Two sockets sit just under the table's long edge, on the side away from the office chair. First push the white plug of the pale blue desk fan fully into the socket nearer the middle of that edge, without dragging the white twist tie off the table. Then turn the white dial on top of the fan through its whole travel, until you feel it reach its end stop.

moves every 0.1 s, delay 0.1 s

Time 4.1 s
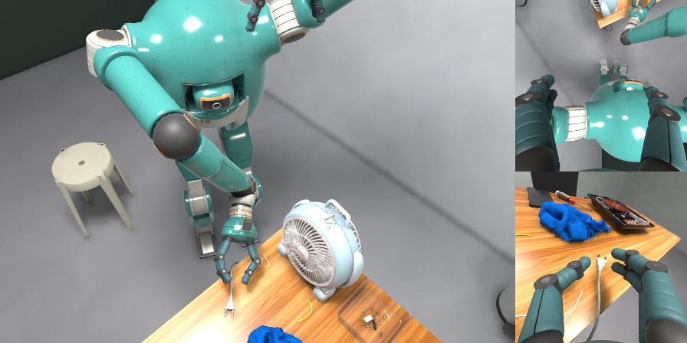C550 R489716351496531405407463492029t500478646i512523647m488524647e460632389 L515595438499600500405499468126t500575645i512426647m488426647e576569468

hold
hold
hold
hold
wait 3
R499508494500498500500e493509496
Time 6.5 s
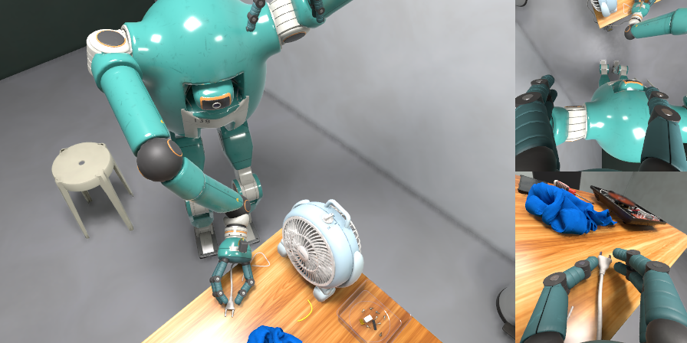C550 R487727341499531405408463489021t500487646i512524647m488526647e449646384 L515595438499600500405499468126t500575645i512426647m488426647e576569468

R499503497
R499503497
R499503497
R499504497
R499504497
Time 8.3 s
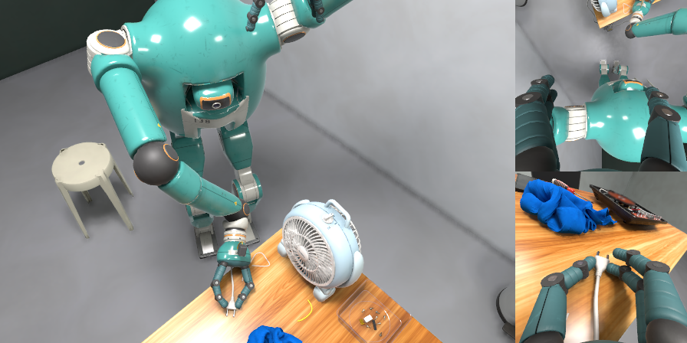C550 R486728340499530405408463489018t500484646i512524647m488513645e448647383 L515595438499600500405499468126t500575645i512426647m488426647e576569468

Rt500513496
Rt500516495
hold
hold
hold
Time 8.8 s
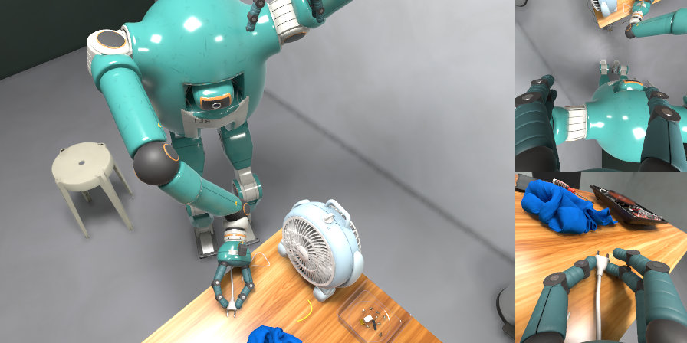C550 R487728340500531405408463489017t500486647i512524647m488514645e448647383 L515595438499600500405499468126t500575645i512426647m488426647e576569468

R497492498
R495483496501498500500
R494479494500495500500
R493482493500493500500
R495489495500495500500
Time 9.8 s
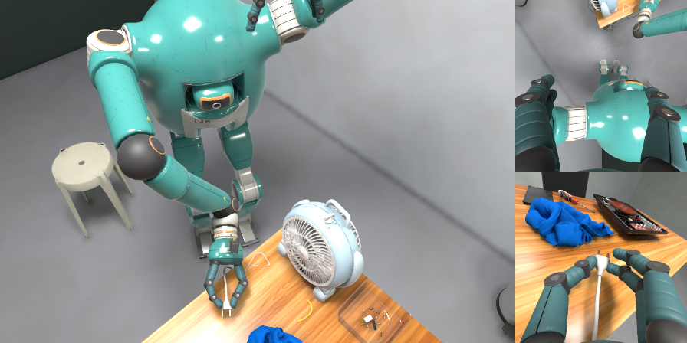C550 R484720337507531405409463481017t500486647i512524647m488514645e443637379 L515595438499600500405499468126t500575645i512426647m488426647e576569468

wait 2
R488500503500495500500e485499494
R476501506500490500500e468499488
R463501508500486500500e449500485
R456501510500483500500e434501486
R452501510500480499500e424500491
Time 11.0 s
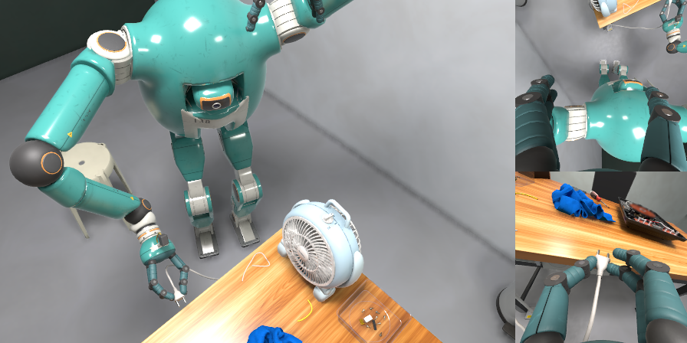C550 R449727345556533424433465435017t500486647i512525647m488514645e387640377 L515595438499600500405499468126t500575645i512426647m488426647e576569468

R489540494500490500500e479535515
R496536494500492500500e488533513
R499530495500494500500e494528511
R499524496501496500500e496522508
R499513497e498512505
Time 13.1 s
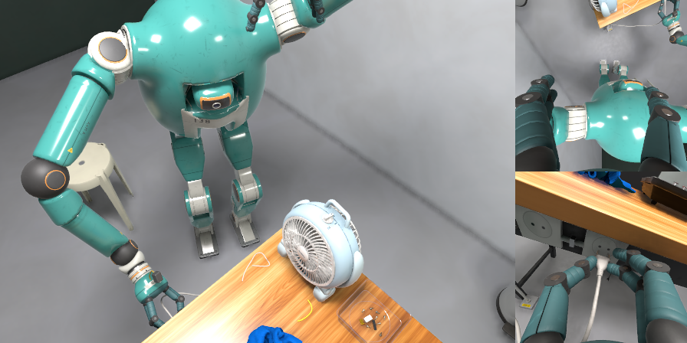C550 R450748334566535433443465425017t500486647i512525647m488514645e385658382 L515595438499600500405499468126t500575645i512426647m488426647e576569468

R505500494499500499500
R505500495497500497500
R503501497495500495500
R502501498492501494500
R501501498491501493500
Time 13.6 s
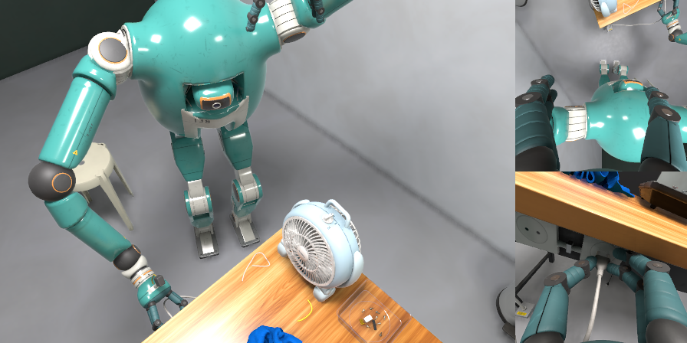C550 R452748331568526431441464428017t500486647i512524647m488514645e387663384 L515595438499600500405499468126t500575645i512426647m488426647e576569468

R501501499491501492500
R501501498491501492500
R502501498491500492500
R502500498491500492500
R502500497491501493500
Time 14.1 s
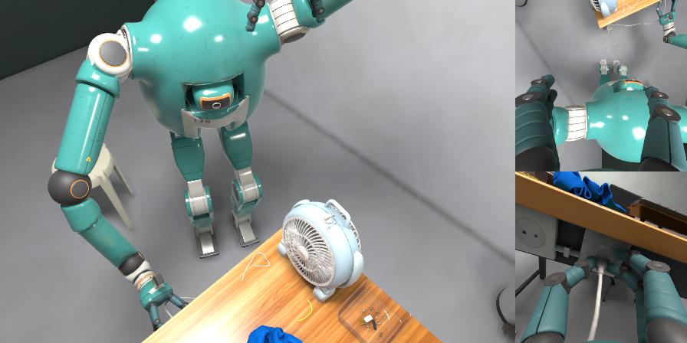C550 R453749331569505428435462434017t500486647i512524647m488514645e392675389 L515595438499600500405499468126t500575645i512426647m488426647e576569468

R501500498494501495500
hold
hold
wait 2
R502499496
R504499494499500499500
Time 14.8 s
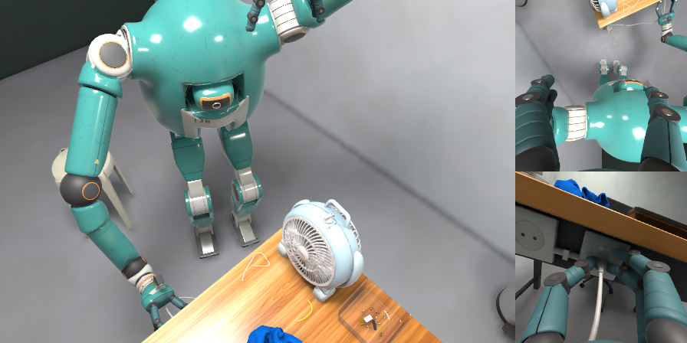C550 R453749331569498428433462437017t500486647i512524647m488514645e394680392 L515595438499600500405499468126t500575645i512426647m488426647e576569468

R506499493498500499500
R506499493498501499500
R507499492499501498500
R507499492
R506499493499500499500t500502498
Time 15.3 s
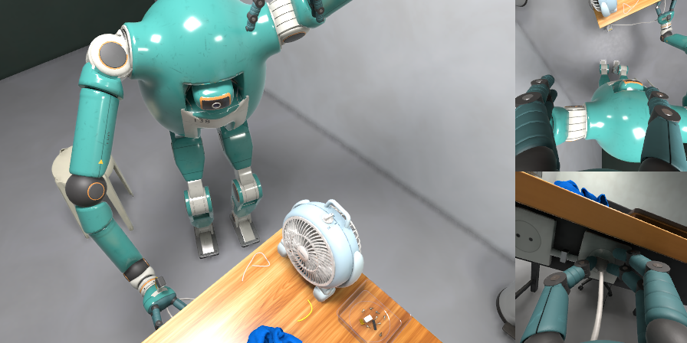C550 R454749329569495428432462438016t500486647i512524647m488514644e397682393 L515595439499600500405500468126t500575645i512426647m488426647e576569468

Rt500503497
Rt500505496
Rt500510495
Rt500514495
Rt500518495
R505499497
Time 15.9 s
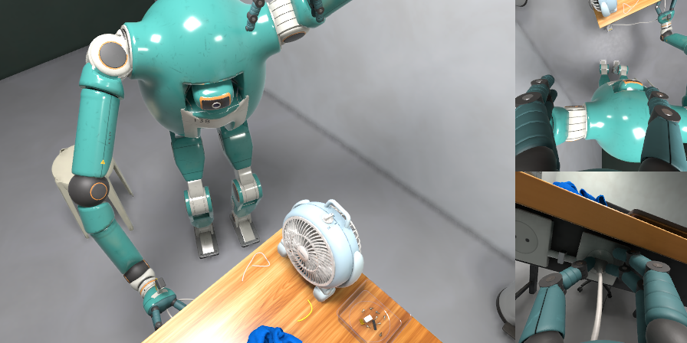C550 R454749329569494428432461438018t500484645i512524647m488513643e397683393 L515595439499600500405500468126t500575645i512426647m488426647e576569468

R503499498
R501499499
R499499500
R498499501
R497500502
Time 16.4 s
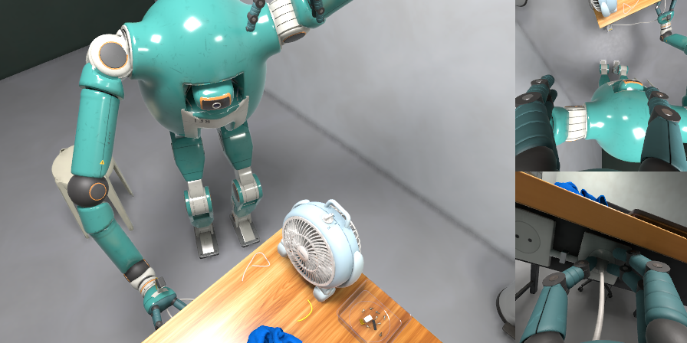C550 R454749329569494428432462438017t500486646i512524647m488514644e396682393 L515595438499600500405499468126t500575645i512426647m488426647e576569468

R497500503
hold
hold
Rt500502499m500485493 L502506494501495500500t500496500i500504500m500504500e503505494
Rt500501500m500495498 L505513487502490501500t500488500i500512500m500512500e505511489
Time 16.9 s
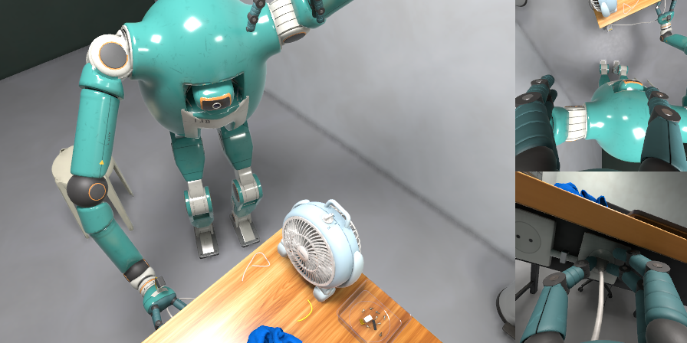C550 R454749329569494428432462438017t500485647i512524647m488513644e396682393 L516595438499600500405499468126t500575645i512426647m488426647e577569467

Rt500500499i500501500m500501500 L509521478503484501500t500488500i500512500m500512500
R498501502501500500500t500500499i500503500m500503500 L512526472503479501500t500490500i500511500m500511500
R497500504504500500500t500498499i500504500m500504500 L513529469503477501500t500493500i500511500m500511500
R494499507508500499500t500497500i500505500m500505500e490486492 L514532467504476502500t500494500i500511500m500511500
R490496508513500497500t500487500i500509500m500512502 L514532466504475502500t500494500i500511500m500511500
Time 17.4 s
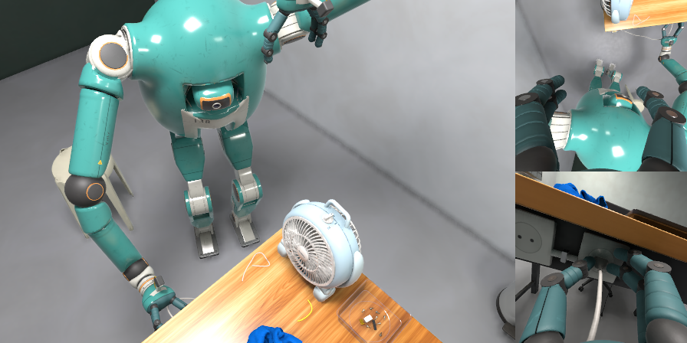C550 R453748331569497427431464437022t500482646i512527647m488516644e393679391 L521608424496600506422501437099t500560646i512444647m488444647e580577461

R489494509517500496500i500505500m500510502 L514531467504475502500t500494500i500511500m500511500
R488492510520499495500t500492499i500501500 L513531468504475501500t500493500i500511500m500511500
R488490509522499494500i500496500m500504501 L513530468503475501500t500492500i500511500m500511500
R486488509523499494500i500495499 L512529469503475501500t500491500i500512500m500512500e501508491
R483487509522499495500 L512529470504475502500t500491500i500512500m500512500
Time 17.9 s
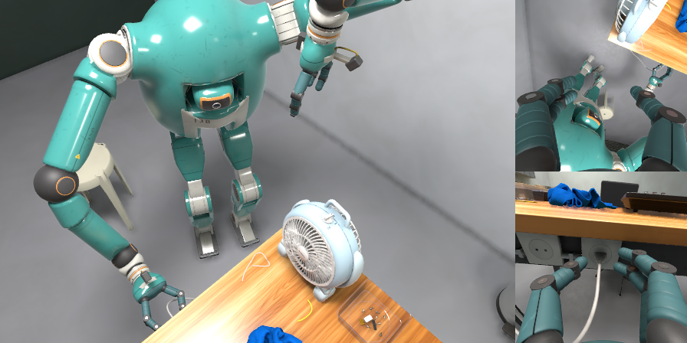C550 R446745336569516430429494429041t500471646i512531647m488527646e381663386 L528625407489599510459505409073t500550646i512460647m488460647e582583456

R481486510515499496500i500498500 L513529469504476502500t500491500i500512500m500512500
R481487510508499498500 L514531467503477501500t500491500i500512500m500512500
R482489509504500499500 L514533466503477501500t500489500i500511500m500511500
R484489508502500499500e488485502 L514533465503477501500t500488500i500506500m500506500
R486491507 L514533466504476501500t500487500i500504500m500504500
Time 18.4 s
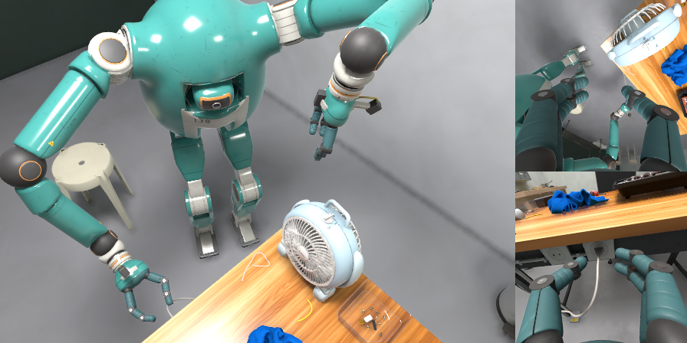C550 R436738341570527434430512430040t500471646i512528647m488527647e371651387 L535642389481597512502512401041t500535646i512477647m488477647e581590447

R489493504501500500500 L514531467504476502500t500494499
R494497503 L512528471503478502500t500492498i500508498m500508498e494511485
L511525475502481501500t500496500i500501500m500501500
L508519479502485500500t500493498i500504498m500504498
R500499499 L506515484501488500500t500487496i500508497m500508497
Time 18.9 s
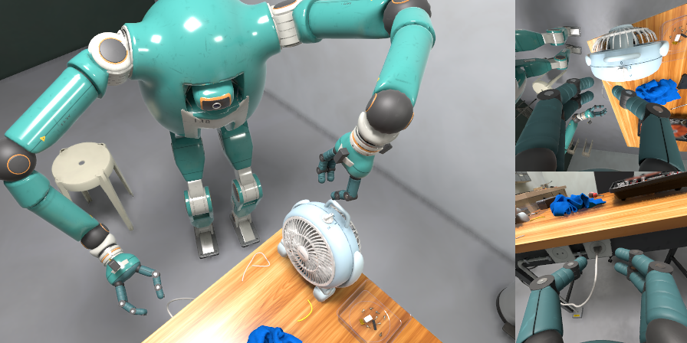C550 R433736343570528435430513430040t500471646i512528647m488527647e368649387 L542657373474596509540519410024t500523645i512482646m488482646e578597438

L504508491500493500500t500499500i500497500m500497500
L502503497
L500500500500500500500
Li500497501m500497501
L499501500500499500500
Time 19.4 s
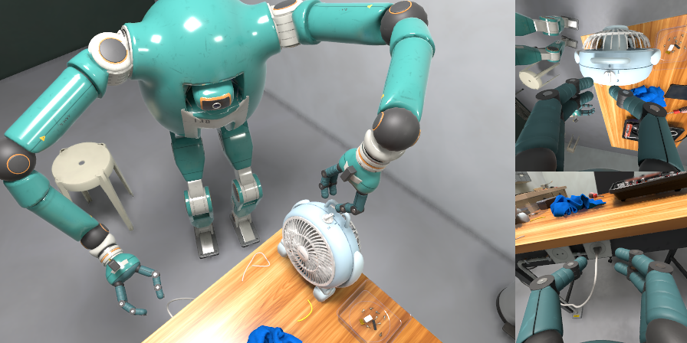C550 R433736343570528435430513430040t500471646i512528647m488527647e368648387 L543660370473596508548520414024t500521645i512480646m488480646e578598437

L499508498500496500500t500497499i500503499m500503499
L499517496500493500500t500499500i500501500m500501500
L498521495500493500500t500496499i500503499m500503499
L497519496500496500500t500491497i500506498m500506498
L498515497t500499500i500501500m500501500
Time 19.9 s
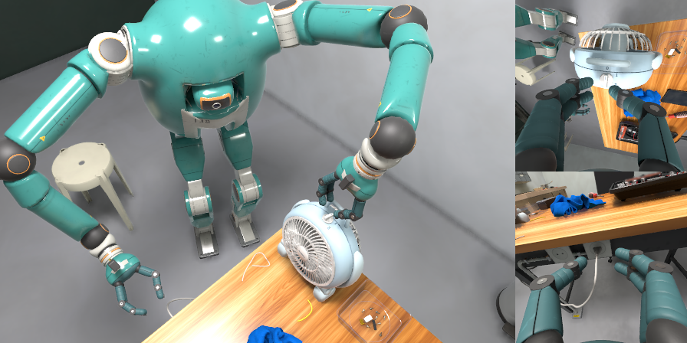C550 R433736343570528435430513430040t500471646i512528647m488527647e368649387 L542667368473596506555521419020t500518644i512482646m488482646e578601436

L498511498t500504501i500498501m500498501
hold
L500502500
Lt500501501
hold
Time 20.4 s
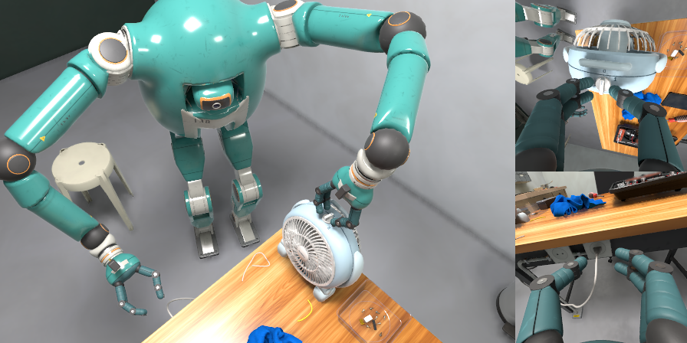C550 R433736343570528435430513430040t500471646i512528647m488527647e368648387 L542671367473596506555520419022t500520645i512481646m488481646e578603435

Lt500497500i500503500m500503500
Lt500495500i500504500m500504500
hold
Lt500496500i500504500m500504500
Lt500496500i500504500m500504500
Lt500496500i500504500m500504500
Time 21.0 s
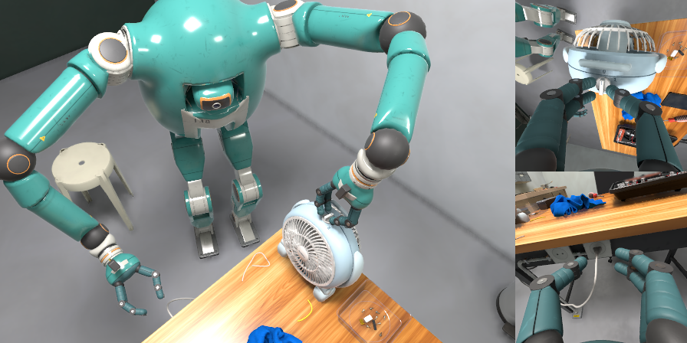C550 R433736343570528435430513430040t500471646i512528647m488527647e368649387 L542671367473596506555520419011t500514645i512486646m488486646e578603435

Lt500496500i500504500m500504500
Lt500501500i500504500m500504500
Lt500501500i500504500m500504500
Li500505500m500499500
Lt500493497i500504498m500504498
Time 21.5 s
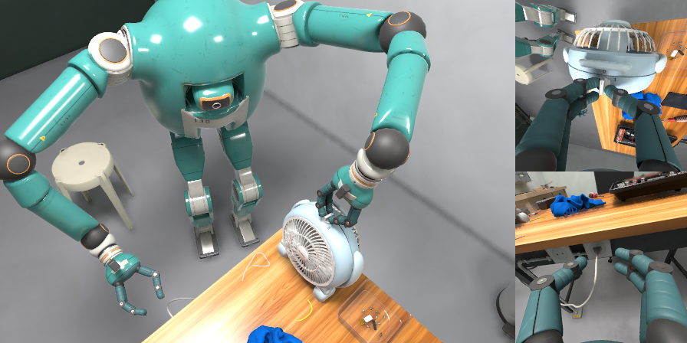C550 R433736343570528435430513430040t500471646i512528647m488527647e368649387 L542671367473596506555520419006t500514646i512491647m488490646e578603435

Lt500481491i500512494m500513494
Lt500471484i500520489m500521490
Lt500469481i500523487m500522488
hold
Li500522488m500521489
hold
Lt500469481m500520490
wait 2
L500500500500504500500
L500501500499510499500
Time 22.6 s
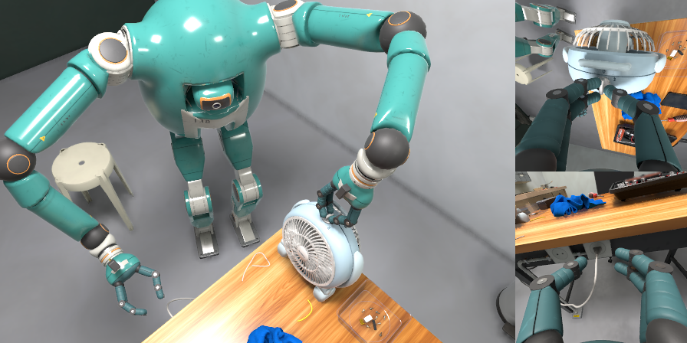C550 R433736343570528435430513430040t500471646i512528647m488527647e368648387 L542671367473596505555520419003t500512645i512492645m488493645e578603435

L500503500498516498500t500477486i500519490
L500504500497521498500
L500504500496526497500t500479486i500518490m500518490
L500505500496528496500
L500505500497522497500
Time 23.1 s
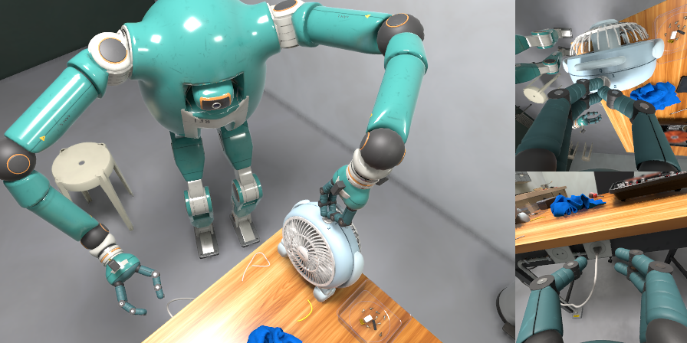C550 R433736343570528435430513430040t500471646i512528647m488527647e368649387 L541670367480598508523513403000t500504642i512495644m488495644e576604433

L501505499498515498500
L501505499498512499500
L501505499498511499500e498497500
L501505499498511498500e498498499
L501505499498512498500
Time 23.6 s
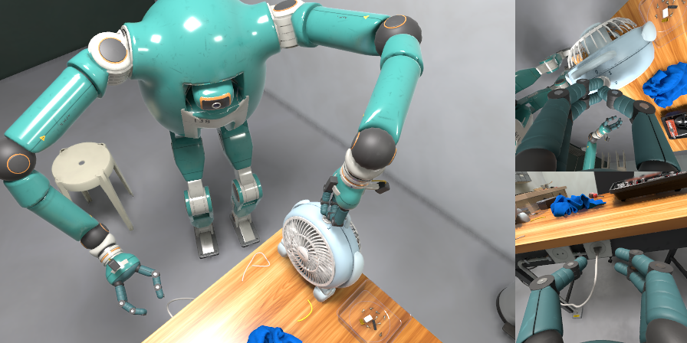C550 R433736343570528435430513430040t500471646i512528647m488527647e368648387 L541670368485598509497508400000t500504641i512495644m488495644e575603432

L501505499497520498500
L501504499496528497500
L501504499495532496500
L501505499495532496500
L501504499495532496500
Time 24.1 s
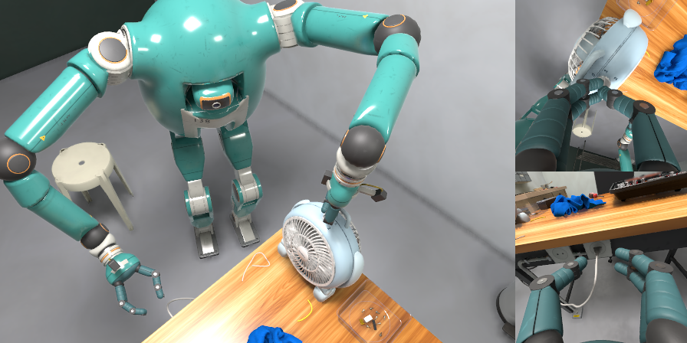C550 R433736343570528435430513430040t500471646i512528647m488527647e368649387 L541670368494600507454503411000t500504641i512495644m488495644e574603432

L501505498495533496500e501498502
L502504498495532496500
L501505498495531496500
L501505498495529497500
L501505498495527497500
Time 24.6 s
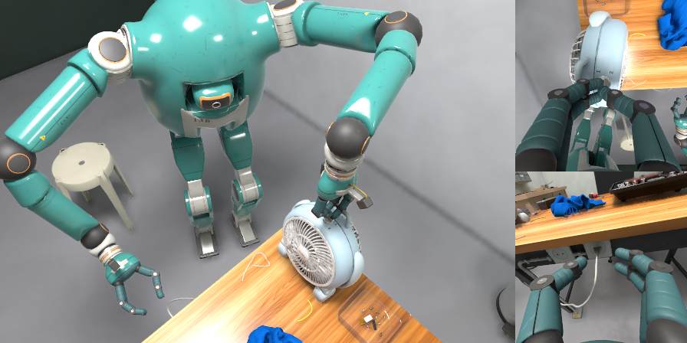C550 R433736343570528435430513430040t500471646i512528647m488527647e368648387 L541670368503600499413502450000t500504641i512495644m488495644e576602434

L501505497496523498500
L501505497497520498500
L501505497497516498500
L501505498498513498500
L501505498498510499500
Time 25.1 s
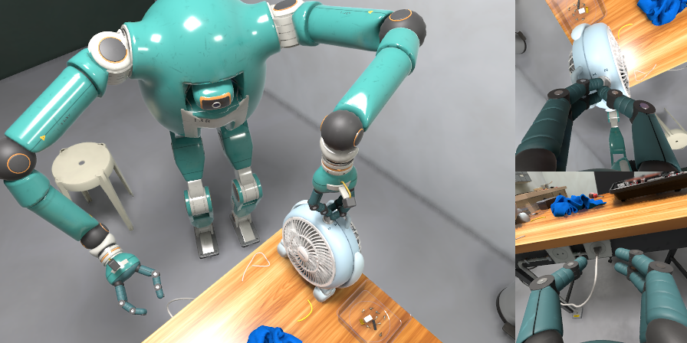C550 R433736343570528435430513430040t500471646i512528647m488527647e368648387 L542670368505599491401504485000t500504641i512495644m488495644e578602436

L501505497498509499500
L500504497498508500500
L500501499500500500500
hold
hold
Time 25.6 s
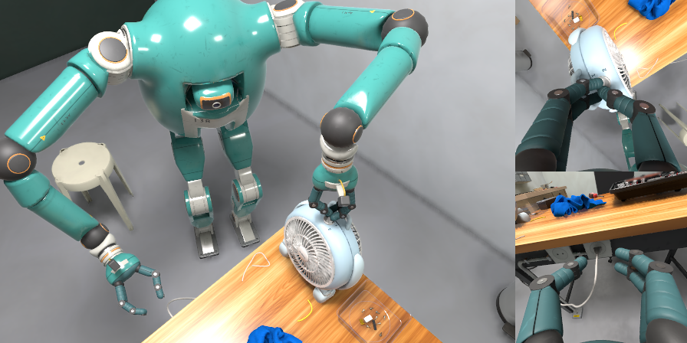C550 R433736343570528435430513430040t500471646i512528647m488527647e368648387 L542670368506599490400505493000t500504641i512495644m488495644e579603436

hold
hold
hold
hold
hold
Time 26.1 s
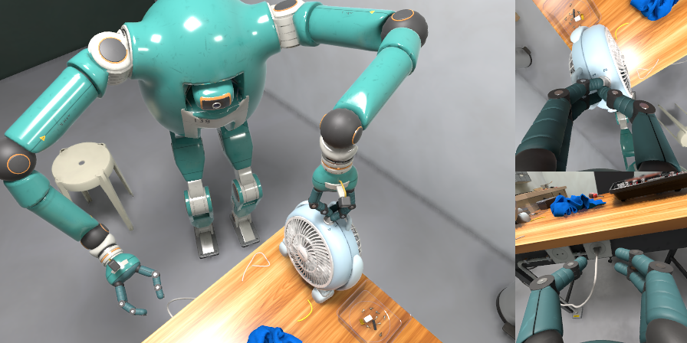C550 R433736343570528435430513430040t500471646i512528647m488527647e368648387 L542670368506599489400505493000t500504641i512495644m488495644e579603436

hold
hold
hold
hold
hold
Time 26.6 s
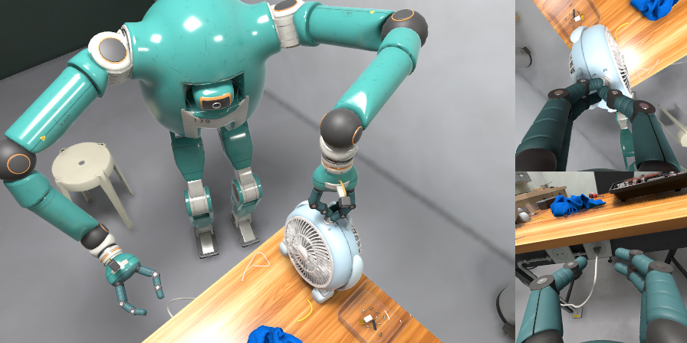C550 R433736343570528435430513430040t500471646i512528647m488527647e368648387 L542670368506599489400505493000t500504641i512495644m488495644e579603436

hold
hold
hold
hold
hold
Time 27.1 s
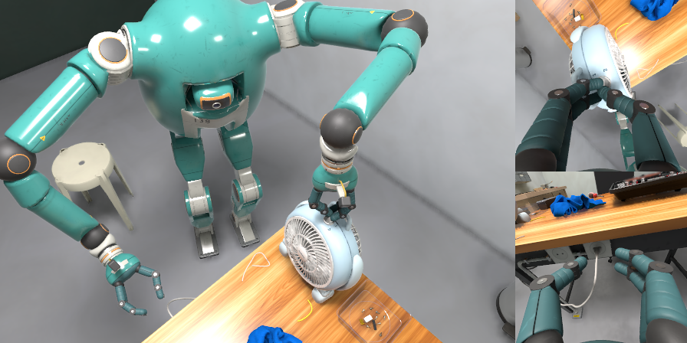C550 R433736343570528435430513430040t500471646i512528647m488527647e368648387 L542670368506599489400505493000t500504641i512495644m488495644e579603436

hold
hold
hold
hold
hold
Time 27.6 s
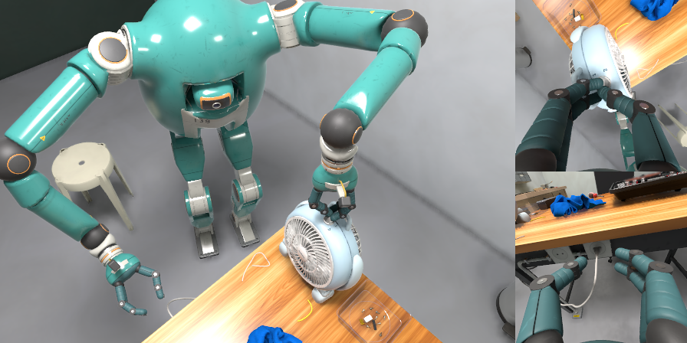C550 R433736343570528435430513430040t500471646i512528647m488527647e368648387 L542670368506599489400505493000t500504641i512495644m488495644e579603436

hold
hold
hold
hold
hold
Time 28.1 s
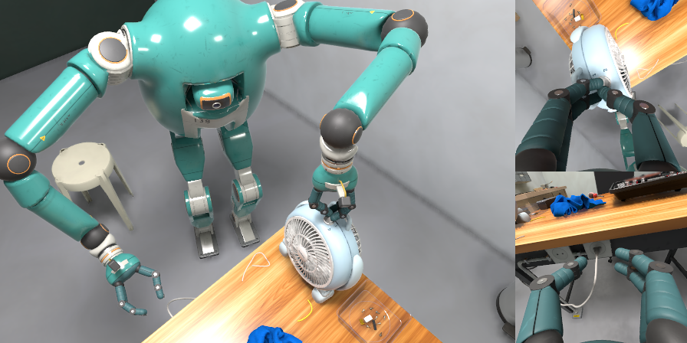C550 R433736343570528435430513430040t500471646i512528647m488527647e368648387 L542670368506599489400505493000t500504641i512495644m488495644e579603436

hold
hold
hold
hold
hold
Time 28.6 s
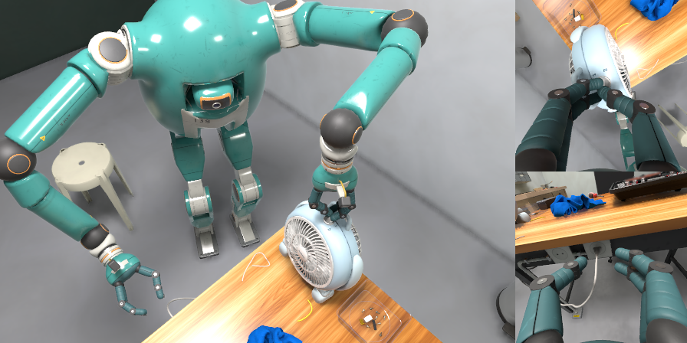C550 R433736343570528435430513430040t500471646i512528647m488527647e368648387 L542670368506599489400505493000t500504641i512495644m488495644e579603436

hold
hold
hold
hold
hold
